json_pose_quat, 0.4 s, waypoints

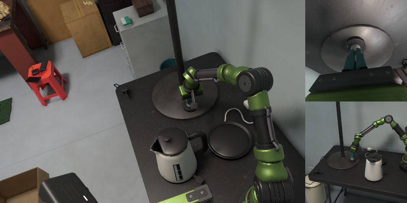R 530 46 68, 28 2 -96, 7 100 4, 9. Camera -231 280 1012, 66 -6 -75, -30 -94 -19
{"arm": {"position": [0.530, 0.046, 0.068], "rotation": [0.141, 0.037, 0.989, 0.014], "gripper": 0.009}}

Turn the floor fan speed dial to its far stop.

{"arm": {"position": [0.530, 0.046, 0.069], "rotation": [0.137, 0.145, 0.979, 0.032], "gripper": 0.006}}
